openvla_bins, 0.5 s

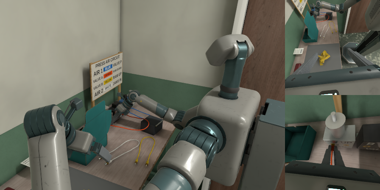R -218 193 1549, -64 73 24, 34 -2 94, 12. L -173 184 734, 16 47 87, 95 16 -27, 128. Base. Camera 1649, 5 -92 -39

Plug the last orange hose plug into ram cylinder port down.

115 125 132 128 128 128 1 129 128 127 128 128 128 255 128 128 128
